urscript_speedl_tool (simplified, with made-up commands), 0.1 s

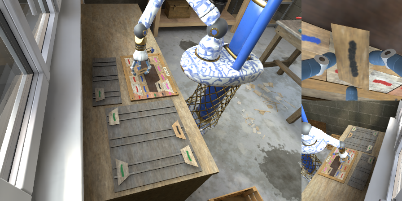R 6 730 867, 6 99 -15, 14 -15 -98, 56, tips 0 -31 145, 30 16 145, -37 21 147. Base. Camera 781, 7 76 65, 100 -10 0

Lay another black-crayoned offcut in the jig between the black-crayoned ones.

speedl(in_tool([0.121, -0.050, 0.001, -0.08, -0.05, -1.36]), a=5)
rq_move(159)
set_thumb([0.000, 0.000, 0.000])
set_index([0.000, 0.000, 0.000])
set_middle([0.000, 0.000, 0.000])
set_base([0.000, 0.000, 0.00])
